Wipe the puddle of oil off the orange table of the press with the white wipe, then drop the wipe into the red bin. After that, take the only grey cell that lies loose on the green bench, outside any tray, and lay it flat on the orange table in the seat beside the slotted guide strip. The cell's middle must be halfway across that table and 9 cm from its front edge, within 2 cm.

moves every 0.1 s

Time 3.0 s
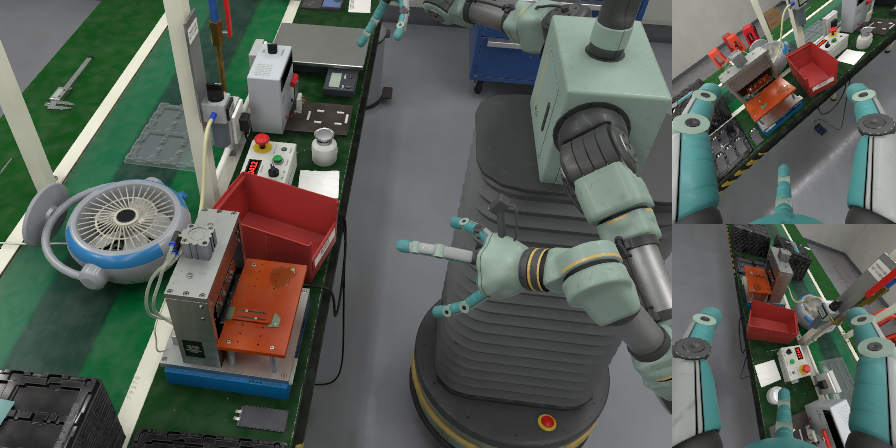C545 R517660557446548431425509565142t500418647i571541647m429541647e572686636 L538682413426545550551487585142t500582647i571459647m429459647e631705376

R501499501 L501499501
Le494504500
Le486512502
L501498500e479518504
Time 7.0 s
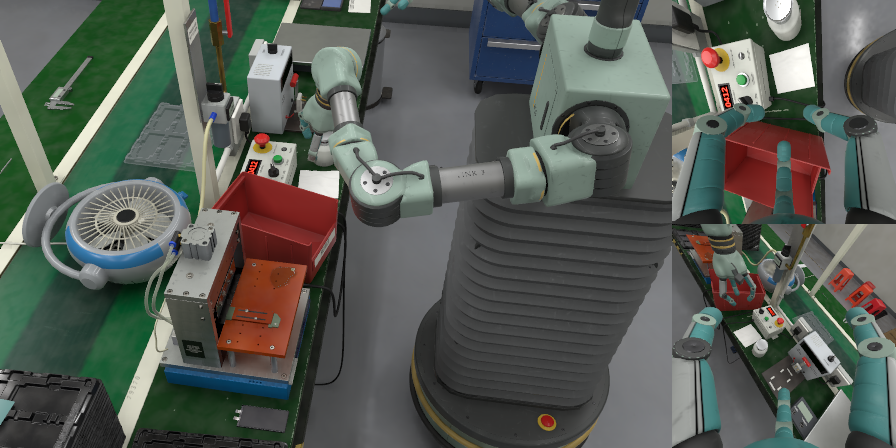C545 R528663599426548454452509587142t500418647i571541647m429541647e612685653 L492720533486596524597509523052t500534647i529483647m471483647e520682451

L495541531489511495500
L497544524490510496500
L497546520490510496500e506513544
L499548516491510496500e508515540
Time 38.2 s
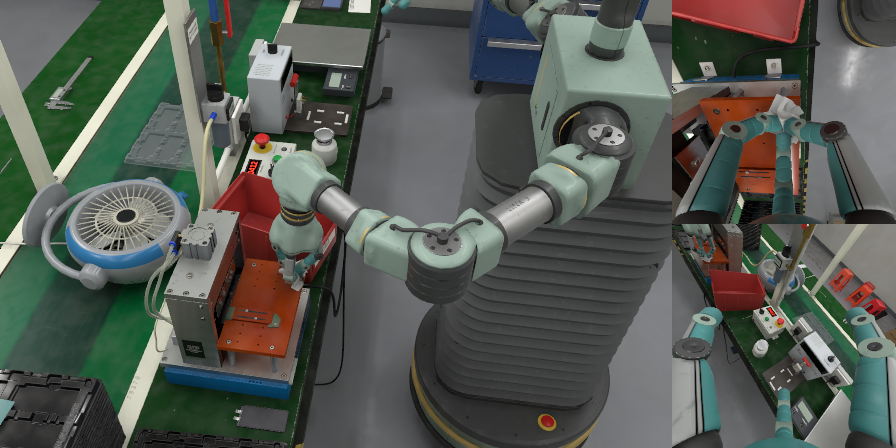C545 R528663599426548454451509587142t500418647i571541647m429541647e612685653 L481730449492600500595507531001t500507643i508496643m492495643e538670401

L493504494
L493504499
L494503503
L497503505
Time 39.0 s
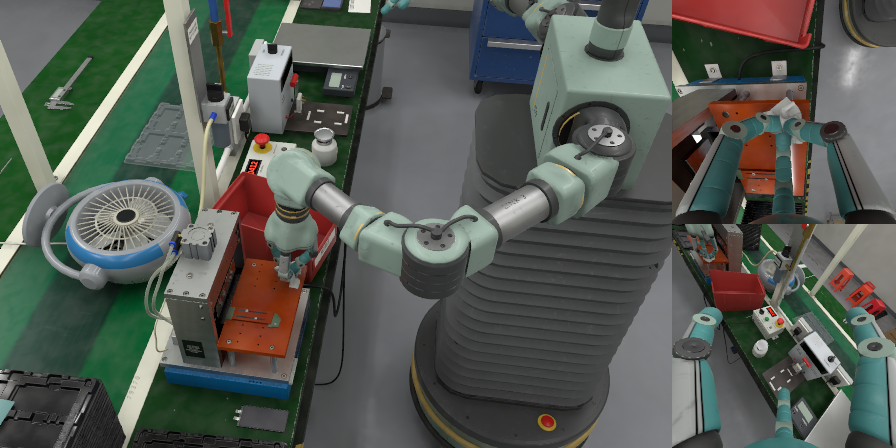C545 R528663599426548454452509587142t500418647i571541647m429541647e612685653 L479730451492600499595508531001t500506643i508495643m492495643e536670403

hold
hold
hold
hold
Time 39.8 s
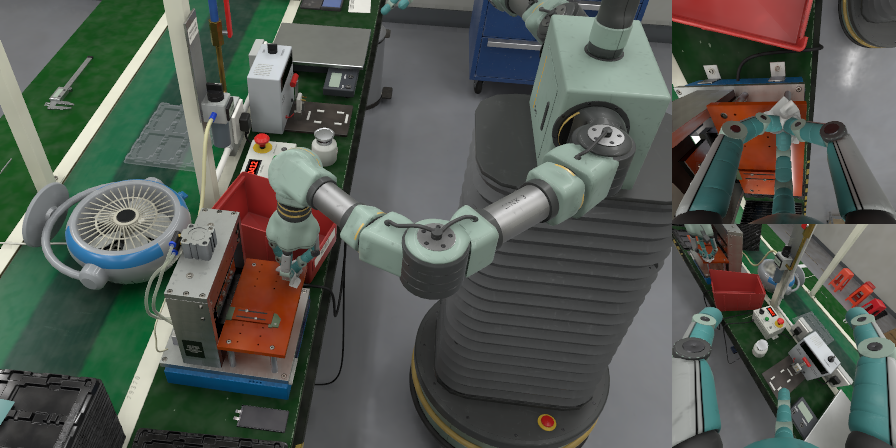C545 R528663599426548454452509587142t500418647i571541647m429541647e612685653 L480729451493600499595507531001t500507643i508496643m492495643e536670403

L502472502
L501463505
L500462512
L499468521
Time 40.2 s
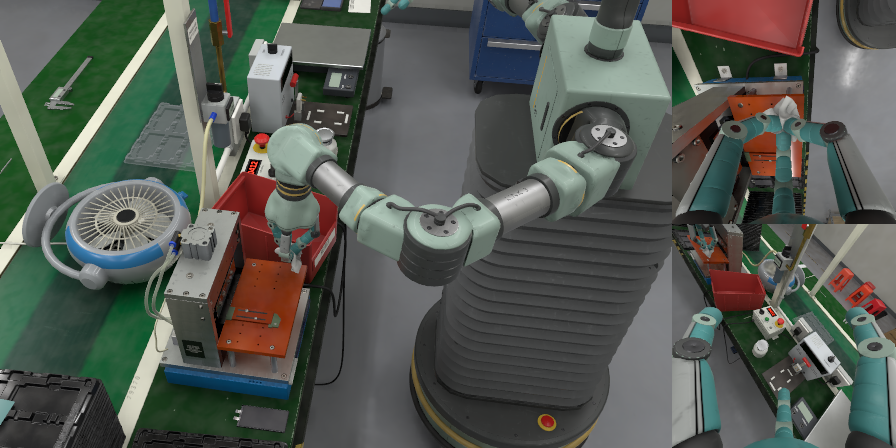C545 R528663598426548454451509587142t500418647i571541647m429541647e612685653 L480718454492600499595507531001t500507643i508496643m492495643e535663404

L497478530500501499500
L496487535
L496493531
L498496523
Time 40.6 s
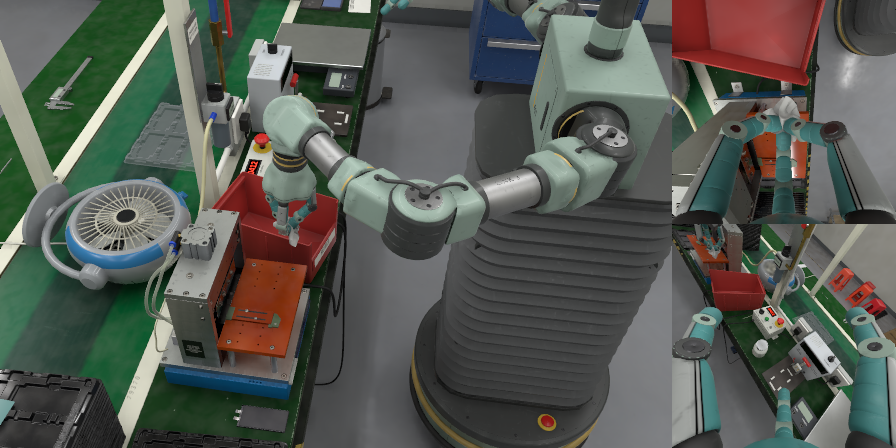C545 R528663599426548454452509587142t500418647i571541647m429541647e612685653 L479713464494600499595506530001t500507643i508496643m492495643e530660413

L500498512
L501499504501500500500
hold
hold
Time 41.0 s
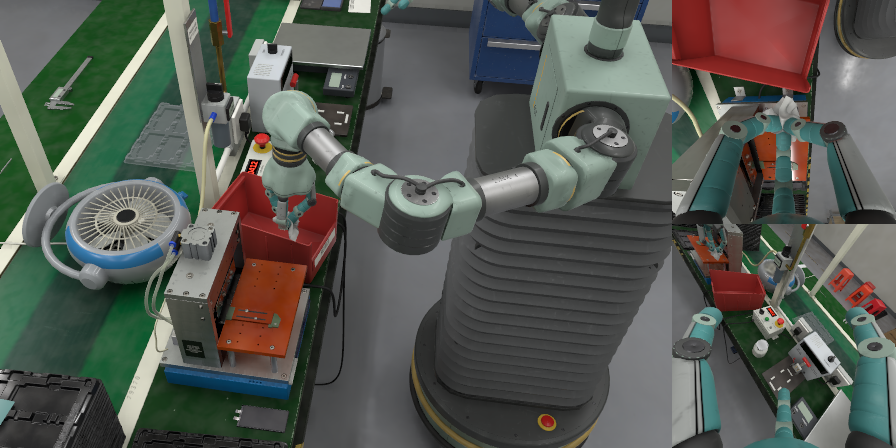C545 R528663599426548454451509587142t500418647i571541647m429541647e612685653 L478713468494600500595506530001t500507643i508496643m492495643e529659415

hold
hold
hold
hold
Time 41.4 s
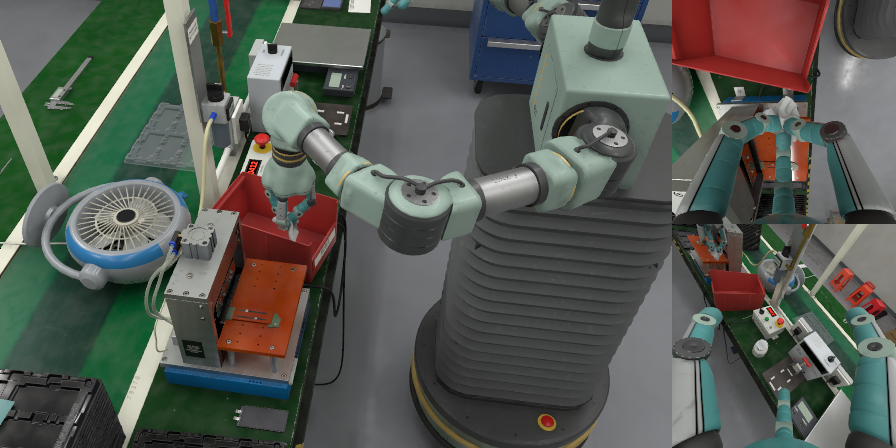C545 R528663599426548454452509587142t500418647i571541647m429541647e612685653 L478713468494600500595506530001t500507643i508496643m492495643e529659415

hold
hold
hold
hold
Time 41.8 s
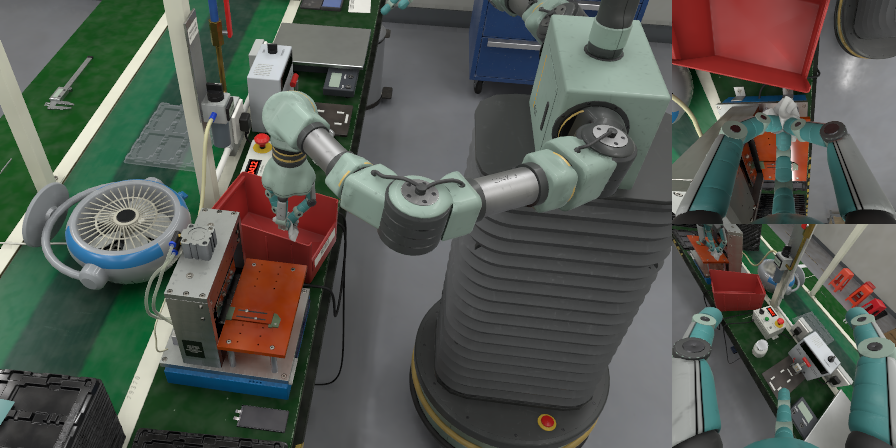C545 R528663599426548454452509587142t500418647i571541647m429541647e612685653 L478713468494600500595506530001t500507643i508496643m492495643e529659415

hold
hold
hold
hold
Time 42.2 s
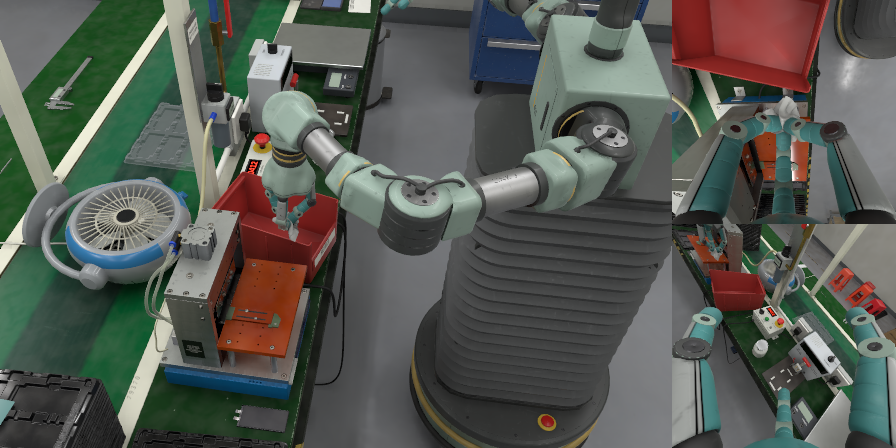C545 R528663599426548454452509587142t500418647i571541647m429541647e612685653 L478713468494600500595506530001t500507643i508496643m492495643e529659415

hold
hold
hold
hold
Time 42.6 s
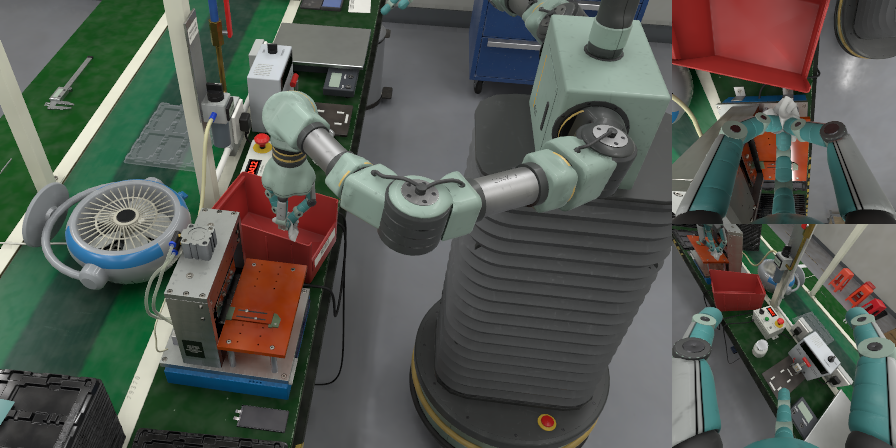C545 R528663599426548454452509587142t500418647i571541647m429541647e612685653 L478713468494600500595506530001t500507643i508496643m492495643e529659415

hold
hold
hold
hold
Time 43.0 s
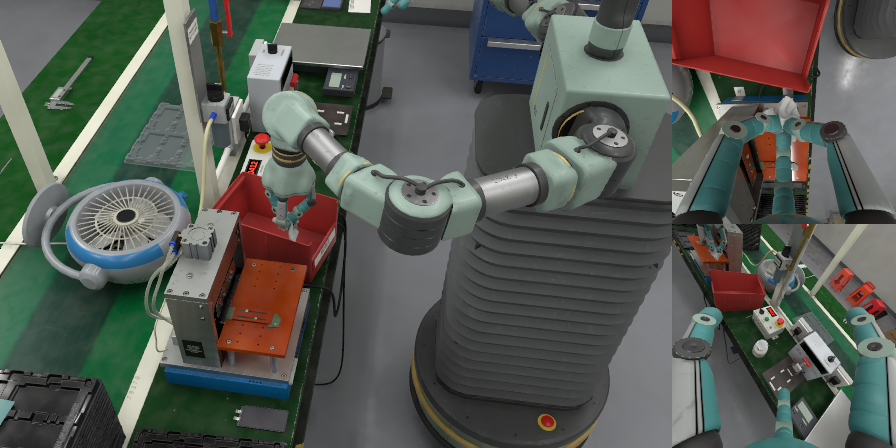C545 R528663599426548454452509587142t500418647i571541647m429541647e612685653 L478713468494600500595506530001t500507643i508496643m492495643e529659415

hold
hold
hold
hold
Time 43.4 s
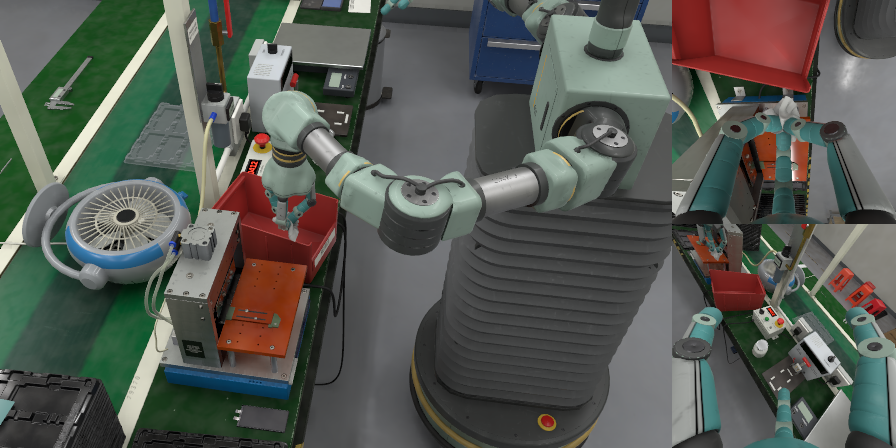C545 R528663599426548454452509587142t500418647i571541647m429541647e612685653 L478713468494600500595506530001t500506643i508496643m492495643e529659415

hold
hold
hold
hold
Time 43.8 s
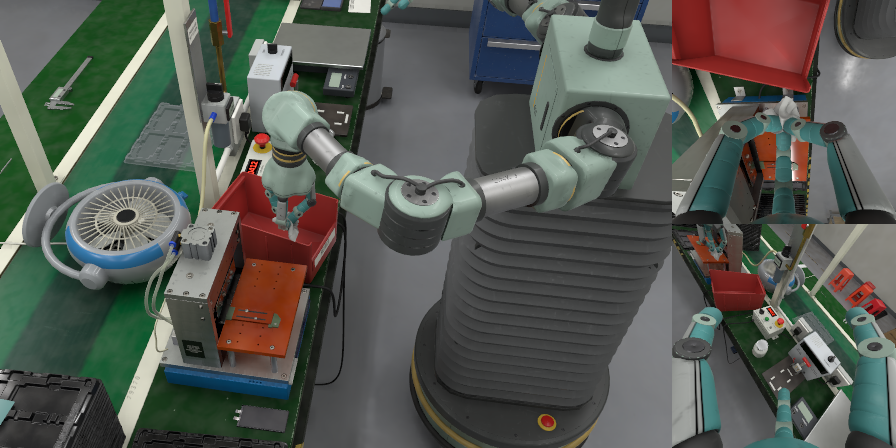C545 R528663599426548454452509587142t500418647i571541647m429541647e612685653 L478713468494600500595506530001t500506643i508496643m492495643e529659415

hold
hold
hold
hold
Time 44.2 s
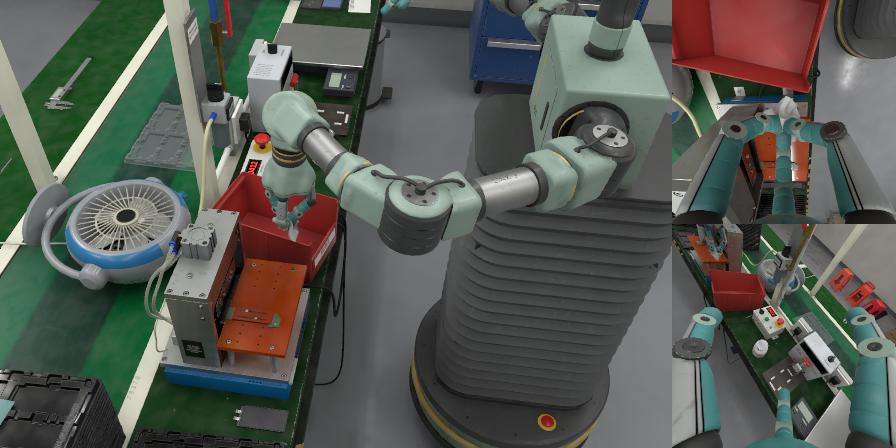C545 R528663599426548454452509587142t500418647i571541647m429541647e612685653 L478713468494600500595506530001t500506643i508496643m492495643e529659415

hold
hold
hold
hold
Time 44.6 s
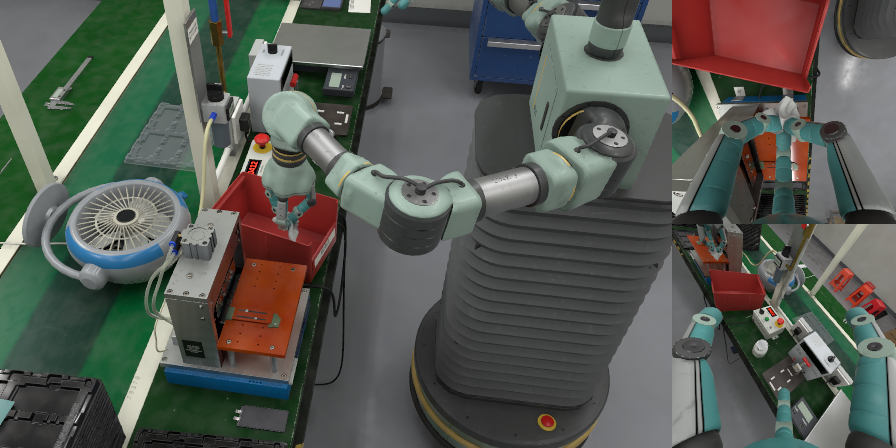C545 R528663599426548454452509587142t500418647i571541647m429541647e612685653 L478713468494600500595506530001t500506643i508496643m492495643e529659415

hold
hold
hold
hold
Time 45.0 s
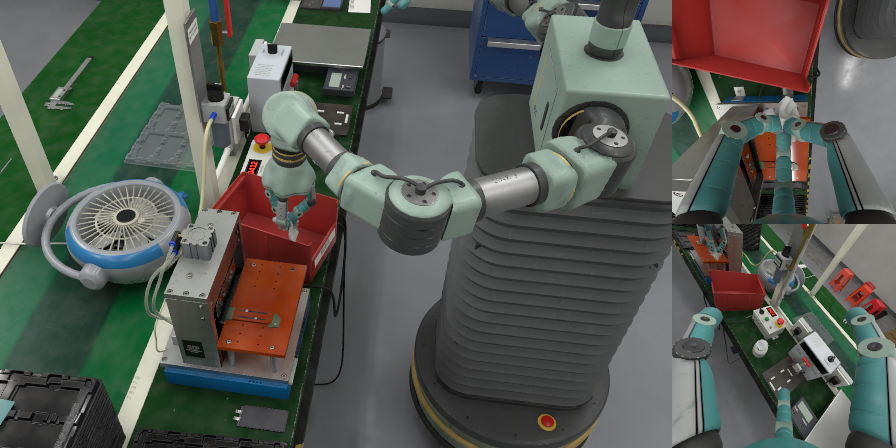C545 R528663599426548454452509587142t500418647i571541647m429541647e612685653 L478713468494600500595506530001t500506643i508496643m492495643e529659415

hold
hold
hold
hold
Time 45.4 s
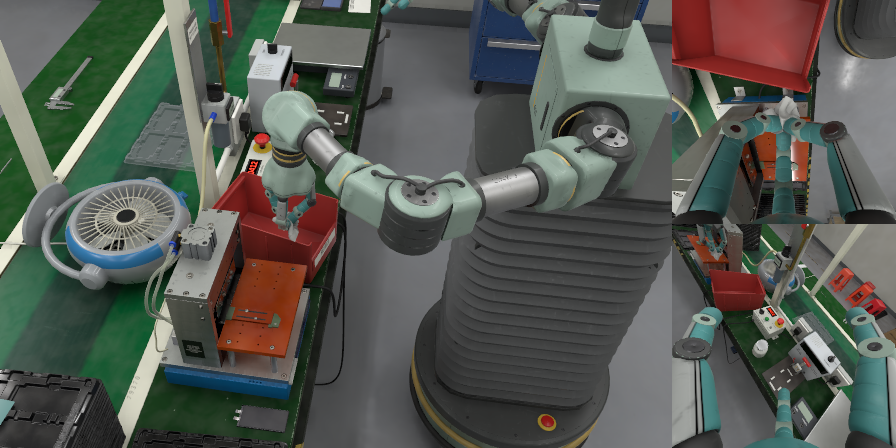C545 R528663599426548454452509587142t500418647i571541647m429541647e612685653 L478713468494600500595506530001t500506643i508496643m492495643e529659415

hold
hold
hold
hold
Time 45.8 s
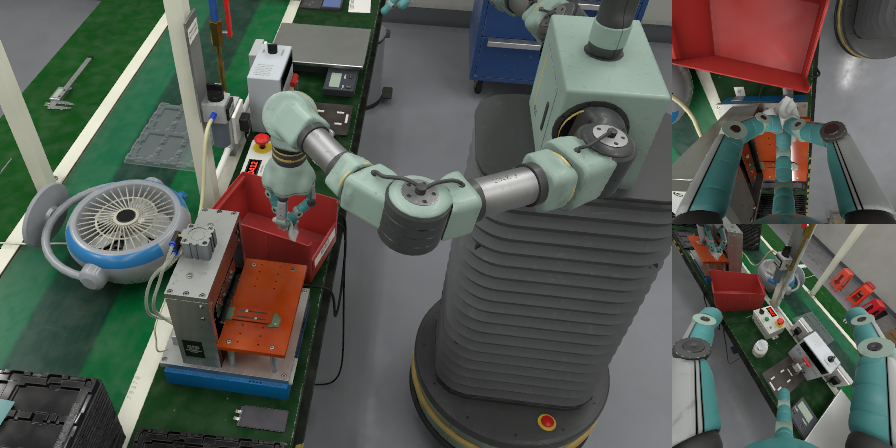C545 R528663599426548454452509587142t500418647i571541647m429541647e612685653 L478713468494600500595506530001t500506643i508496643m492495643e529659415

hold
hold
hold
hold
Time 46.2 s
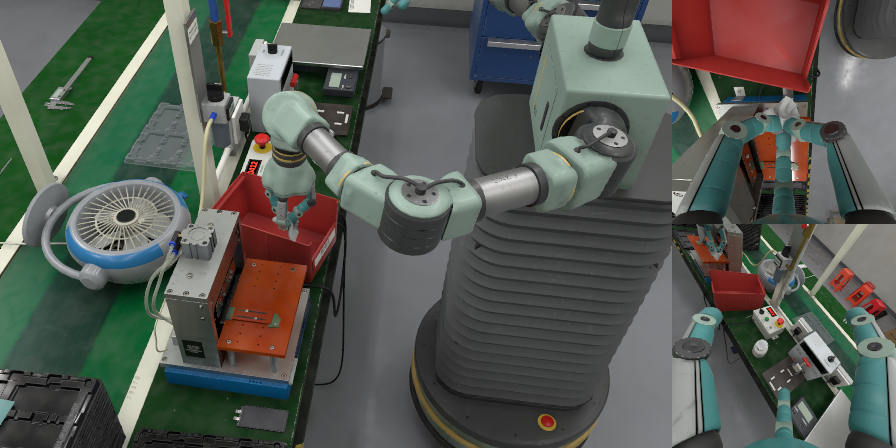C545 R528663599426548454452509587142t500418647i571541647m429541647e612685653 L478713468494600500595506530001t500506643i508496643m492495643e529659415

hold
hold
hold
hold
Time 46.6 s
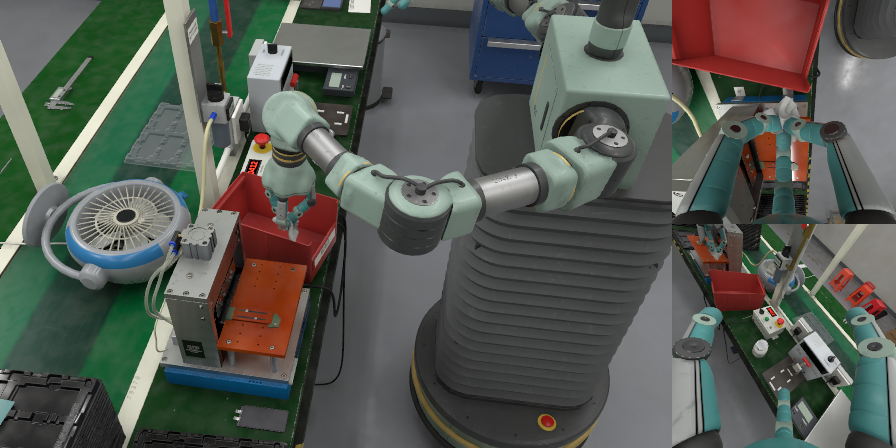C545 R528663599426548454452509587142t500418647i571541647m429541647e612685653 L478713468494600500595506530001t500506643i508496643m492495643e529659415

hold
hold
hold
hold
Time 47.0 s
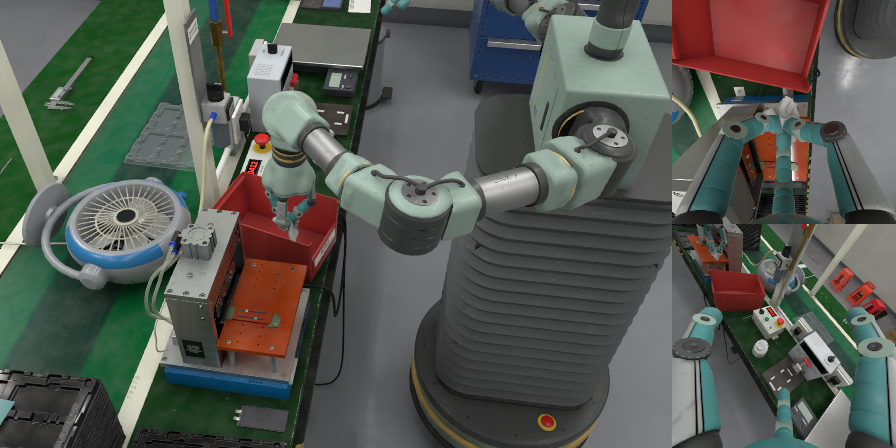C545 R528663599426548454452509587142t500418647i571541647m429541647e612685653 L478713468494600500595506530001t500506643i508496643m492495643e529659415

hold
hold
hold
hold
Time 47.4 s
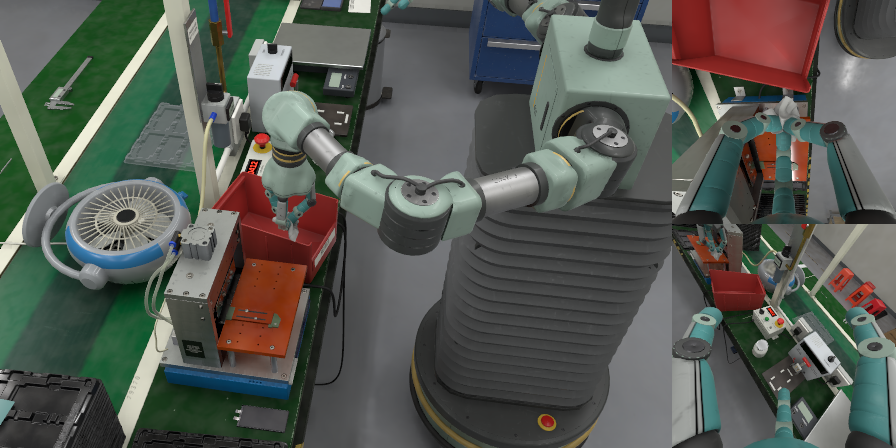C545 R528663599426548454452509587142t500418647i571541647m429541647e612685653 L478713468494600500595506530001t500506643i508496643m492495643e529659415

hold
hold
hold
hold
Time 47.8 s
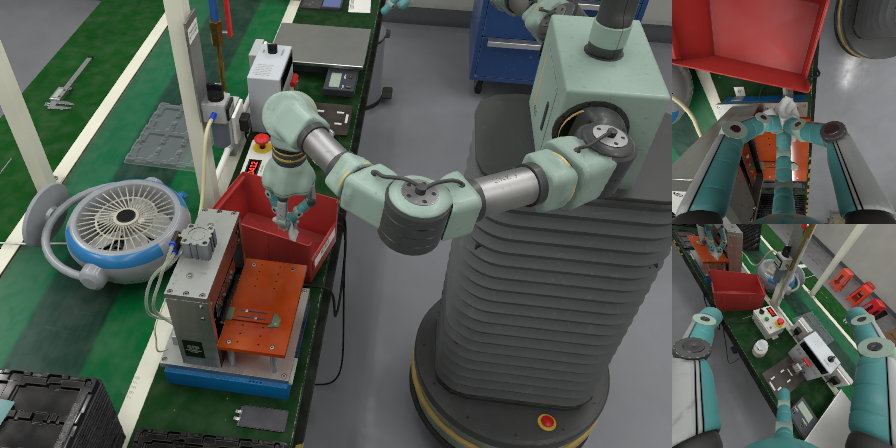C545 R528663599426548454452509587142t500418647i571541647m429541647e612685653 L478713468494600500595506530001t500506643i508496643m492495643e529659415

hold
hold
hold
hold
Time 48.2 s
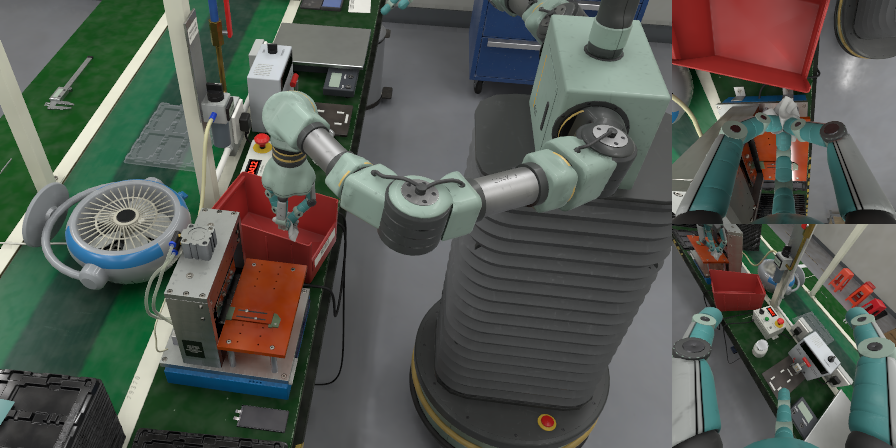C545 R528663599426548454452509587142t500418647i571541647m429541647e612685653 L478713468494600500595506530001t500506643i508496643m492495643e529659415

hold
hold
hold
hold
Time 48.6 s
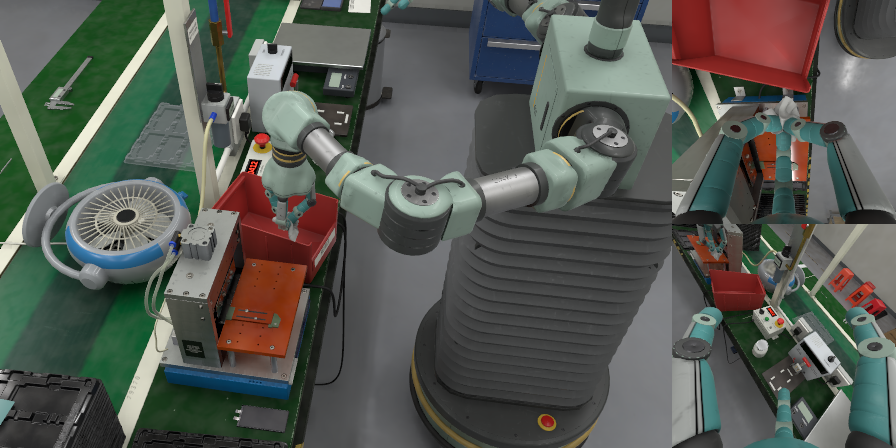C545 R528663599426548454452509587142t500418647i571541647m429541647e612685653 L478713468494600500595506530001t500506643i508496643m492495643e529659415

hold
hold
L500499505502500503500
L500500512505500507500
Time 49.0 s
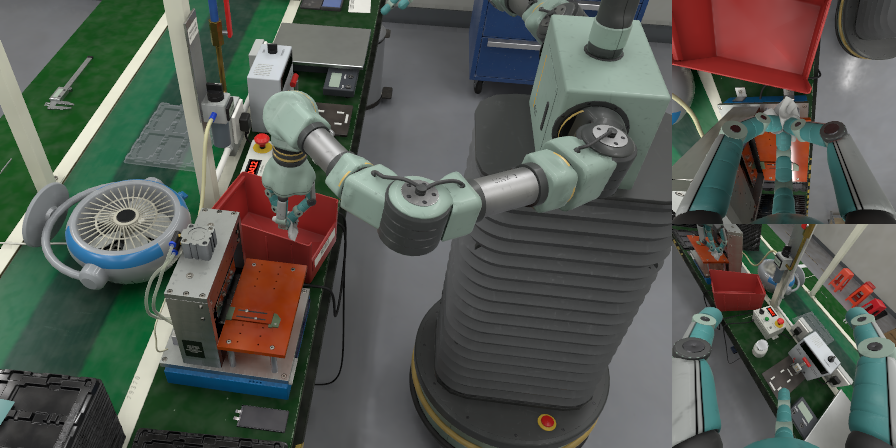C545 R528663599426548454452509587142t500418647i571541647m429541647e612685653 L478713469492600501595507530001t500506643i508496643m492495643e529660415

L499501521509500513500
L499502526511500516500
L498503530513500518500e503528491
L498504531513500519500e504531493
